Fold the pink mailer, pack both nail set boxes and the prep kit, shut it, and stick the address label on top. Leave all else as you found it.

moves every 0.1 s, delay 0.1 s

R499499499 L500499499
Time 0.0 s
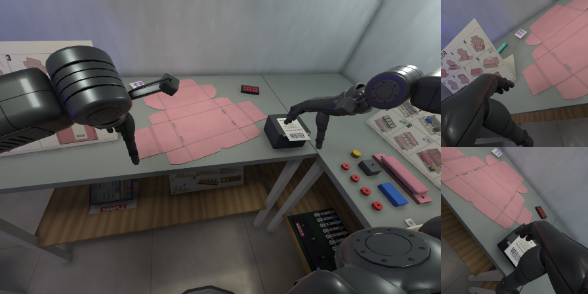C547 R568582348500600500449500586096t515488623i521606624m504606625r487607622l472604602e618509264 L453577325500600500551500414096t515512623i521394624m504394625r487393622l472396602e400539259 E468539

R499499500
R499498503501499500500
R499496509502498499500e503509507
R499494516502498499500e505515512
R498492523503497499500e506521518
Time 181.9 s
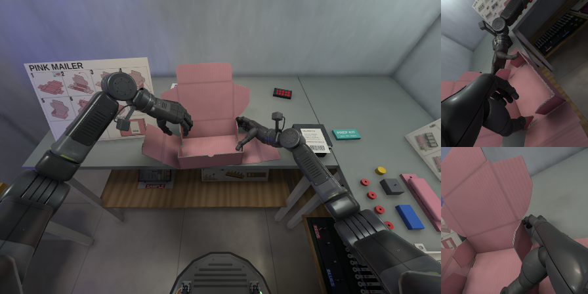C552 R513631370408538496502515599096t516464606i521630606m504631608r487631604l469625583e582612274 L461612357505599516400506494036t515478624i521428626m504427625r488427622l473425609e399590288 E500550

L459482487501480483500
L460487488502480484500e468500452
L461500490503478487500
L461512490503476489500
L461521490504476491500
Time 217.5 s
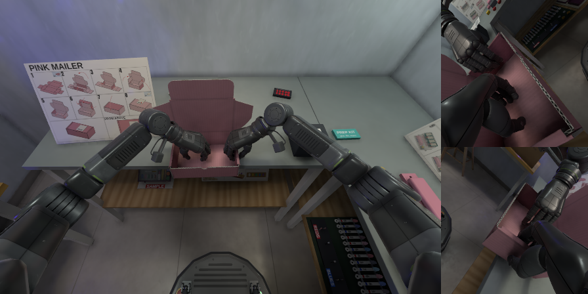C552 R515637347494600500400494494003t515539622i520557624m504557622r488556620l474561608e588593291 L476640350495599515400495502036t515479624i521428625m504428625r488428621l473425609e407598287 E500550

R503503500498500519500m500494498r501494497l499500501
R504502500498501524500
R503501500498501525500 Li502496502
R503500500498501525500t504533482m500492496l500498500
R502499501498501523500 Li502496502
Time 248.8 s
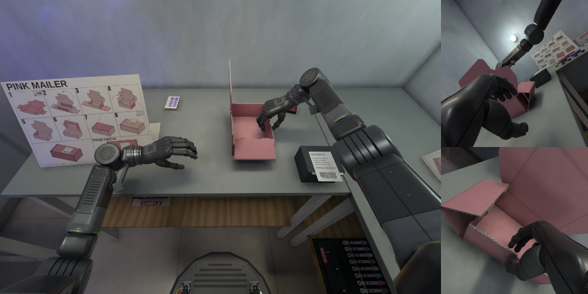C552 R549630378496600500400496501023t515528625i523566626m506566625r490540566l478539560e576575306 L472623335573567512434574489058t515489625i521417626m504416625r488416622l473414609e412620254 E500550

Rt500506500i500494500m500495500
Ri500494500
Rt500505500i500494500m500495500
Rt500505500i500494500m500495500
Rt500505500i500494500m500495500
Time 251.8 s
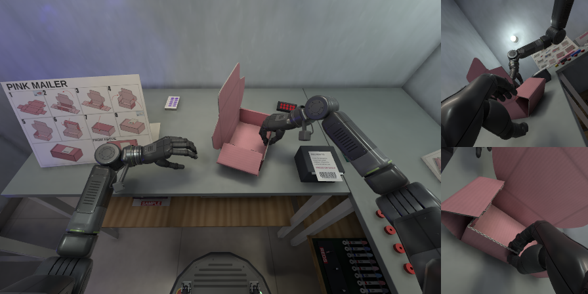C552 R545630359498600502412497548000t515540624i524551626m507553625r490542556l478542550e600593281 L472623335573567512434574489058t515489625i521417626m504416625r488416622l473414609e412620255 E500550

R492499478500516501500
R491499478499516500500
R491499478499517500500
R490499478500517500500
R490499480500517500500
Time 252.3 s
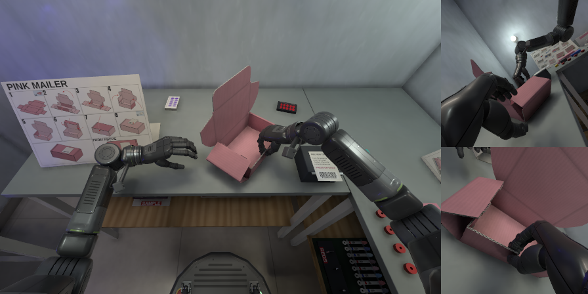C552 R540630347498600503431496572000t515540624i524551626m507553625r490542556l478542550e606597270 L472623335573567512434574489058t515489625i521417626m504416625r488416622l473414609e412620255 E500550

R489499480499517500500
R489499481499517500500
R489499481500516500500t505527487r500501500
R488500482500516500500
R488500482500517500500
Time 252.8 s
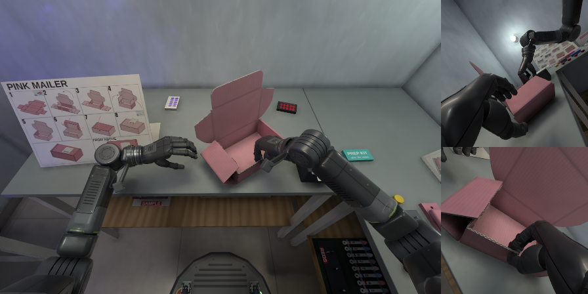C552 R534630337498600503457496590000t515540624i524551626m507553625r490543556l478542550e603603264 L472623335573567512434574489058t515489625i521417626m504416625r488416622l473414609e412620255 E500550

R488499484500517500500
R488499485499516500500
R488500485499516499500
R488500486500517499500
R489499484500515500500
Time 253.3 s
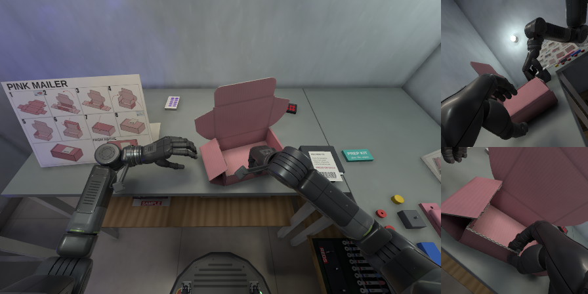C552 R528630329499600504486496599000t515540624i524551625m507553625r490543556l478542550e593612262 L473623335573567512434574489058t515489625i521417626m504416625r488416622l473414609e412620255 E500550

R491499480500512500500
R494499482500507500500
R497499491500503500500
hold
hold
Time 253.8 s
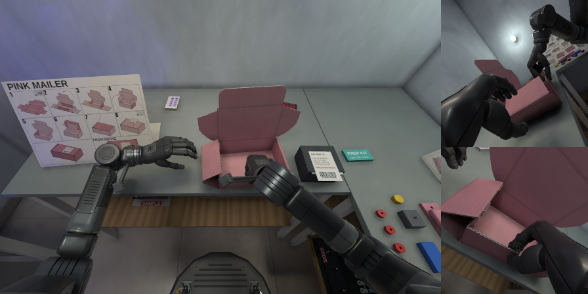C552 R524629321500600504502496600000t515540624i524551626m507553625r490543556l478542550e586617260 L473623335573567512434574489058t515489625i521417626m504416625r488416622l473414609e413620255 E500550

hold
hold
R501500500
R501501501
hold
hold
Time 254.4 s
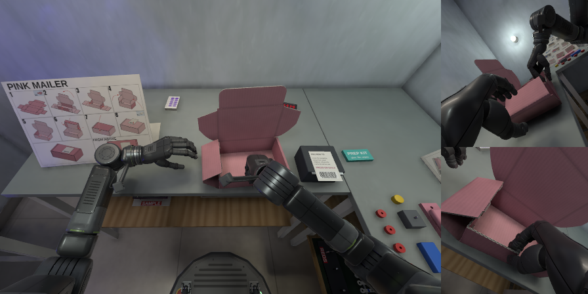C552 R524630322500600504502496600000t515540624i524551626m507553625r490543556l478542550e586617260 L473623335573567512434574489058t515489625i521417626m504416625r488416622l473414609e413620255 E500550

hold
R500500500 L511504501501498495500
R500501500 L521509503502495490500
L525510503502495490500
R501502500 L524507503502496492500
Rt506527487 L522505503502497495500
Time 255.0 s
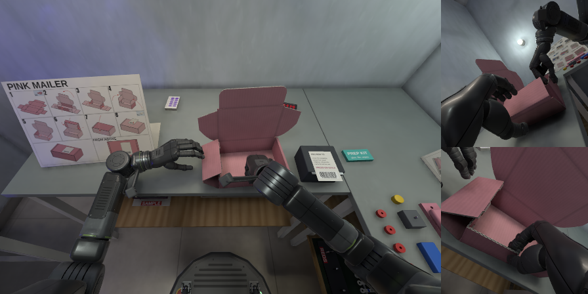C552 R524630322500600504502496600000t515540624i524551626m507553625r490543556l478542550e586617260 L480625336579559517443581487058t515489625i521417626m504416625r488416622l473414609e420623252 E500550

R500503500 L519503502
L511501501
hold
L500499501
hold
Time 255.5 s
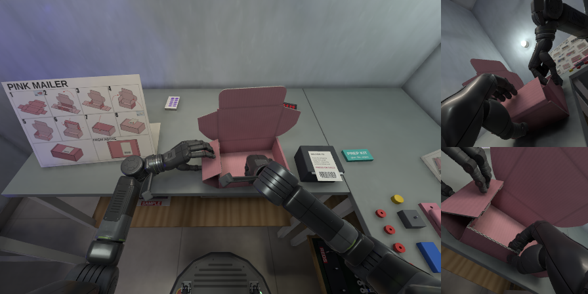C552 R524630322500600504502496600000t515540624i524551626m507553625r490543556l478542550e586617260 L488627337581555520447584487058t515489625i521417626m504416625r488416622l473414609e426625252 E500550

hold
hold
L500500501
hold
L500500501
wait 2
L503498501499500501500t500498500i500502500m500503500r500503500l500502500
L506495501499500502500t500492500i500508500m500509500r500508500l500508500
L508494501499500503500t500499500i500501500m500501500r500506500l500506500
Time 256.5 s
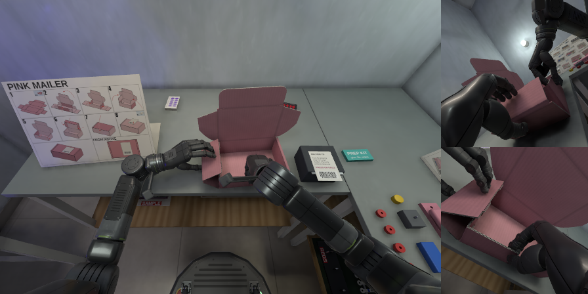C552 R524630322500600504502496600000t515540624i524551626m507553625r490543556l478542550e586617260 L488626337581556520446583487055t515489625i521418626m504418625r488417622l473416609e426625252 E500550

L508495501499500504500t500489498i500504499m500501499r500504500
L508497501499500505500t502475494i500510498m500503498
L508497501499500505500t504460487i499520496m500510497
L508497502499500505500t504465487i499518496
L509497501499500505500t502478491i500516496m500513498r500502500l500502500
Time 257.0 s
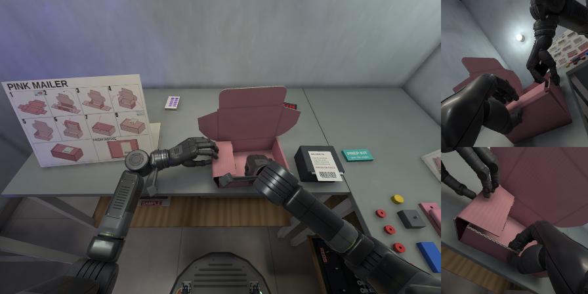C552 R524630322500600504502496600000t515540624i524551626m507553625r490543556l478542550e586617260 L492625338576563519439578485010t517457617i520436623m504427623r488423622l473421609e425624254 E500550

L510498501499500504500t497531510i501489503m500499502r500505500l500505500
L509499501499500503500t497533511m500496503l500504500
L506499501t497531509
Lt497528506i500496501
Lt498529505
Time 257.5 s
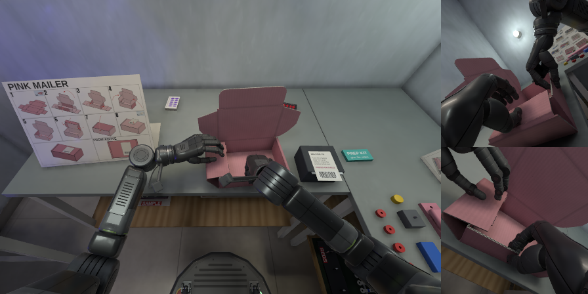C551 R524630322500600505502495600000t515540624i525551626m507553625r490543556l478542550e586617260 L496622338572566518435575485019t517462620i521428625m504428625r488427622l473425609e425624257 E500550

R500503500 Lt498532504
Lt498534503
Lt497536503
Lt497538502
Rt505524490i496488495m498490495 Lt497540502
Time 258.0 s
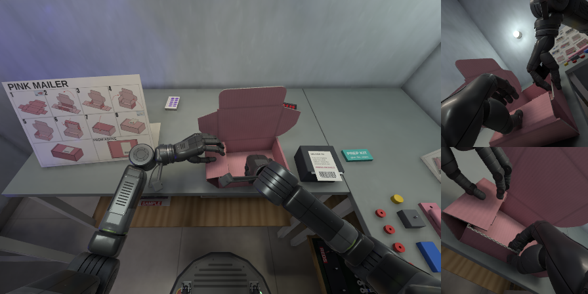C551 R524630322500600505502495600000t516540624i525552626m507553625r490543556l478542550e586617260 L496621338573566518436575485024t516466622i521428625m504428625r488427622l473425609e425623257 E500550

R500502500t502510496i498495498m499495498 L500510500t497540501
R500501500t500499500i500501500m501500500 L499508500t498541501
R501500500m501501500 L499506500t498542500
R500498500t500498500i500501500m500501500 L499505500
R501482502499498499500t500498500i500501500m500502500 L499506500
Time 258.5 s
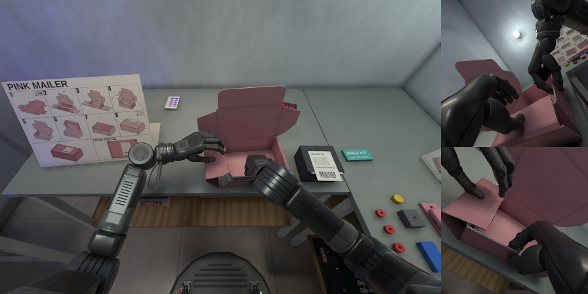C552 R524630322500600504502496600001t516539624i525554626m507556625r490543556l478542550e585617260 L496619338573566518436575485032t515475624i521428625m504428625r488427622l473425609e425623257 E500550

R501464505499495499500t500495500i500504499m500504499 Lt499534498
R503467512500485498500t500490500i499512499m500509499r500500503l500499501e509484524 Lt499530498
R507482521501474497500t500485500i500516500m500514500r500498506l501498505 Lt500526498
R510493526501467496500i499514500m499512501r500496505l501497505 Lt500522499
R510496527500466496500r500498505l501499506 L502511500t500520499
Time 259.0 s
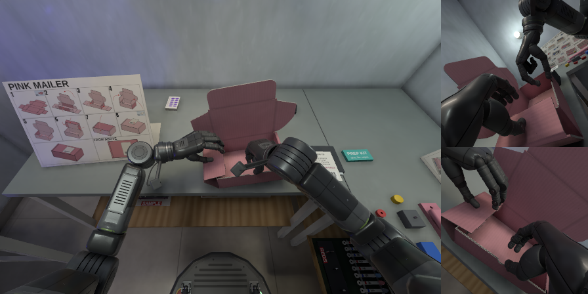C551 R526618328503600505474496596026t515526624i524568626m507568625r490542560l478540553e590611269 L496619338572567519435575485038t515481624i521428625m504428625r488427622l473425609e425623258 E500550

R509497527500466497500r500501503 Lt500518500
R508497526501466497500r500501503l500500503 Lt501517500
R507499521501466497500r500500502 Lt501516500
R505501515501466497500l500500501 Lt501516501
R503504508501466497500r500499501l500500501 Lt500515501
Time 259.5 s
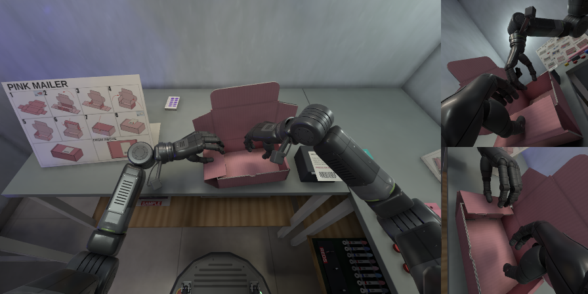C552 R531617340506599508421500562036t515522624i524572625m506572625r490541565l478539559e601599275 L496619338572567518435574485035t516478622i521428625m504428625r488427622l473425609e425623257 E500550

R501507503501466497500 Lt500514501
R500508501501466496500 Lt500514501
R500509500501467496500 Lt500513502
R500520500501473497500
R500534500500482498500 Lt500512502
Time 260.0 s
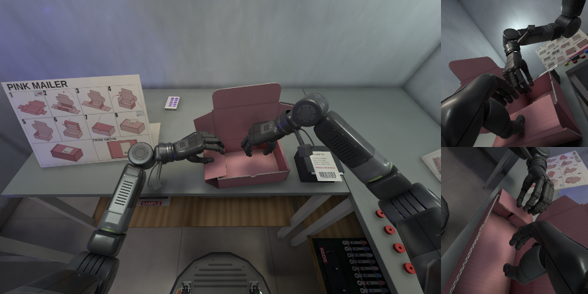C552 R531622341506599514400506504036t515522624i524572625m506572625r490540566l478539559e601593281 L496620338572567518435574484033t516476621i521428625m504428625r488427622l473425609e425623257 E500550

R499539499500491499500 Lt500514502
R499536499 Lt499514502
R500528500 Lt499515503
R500521500
R500512500
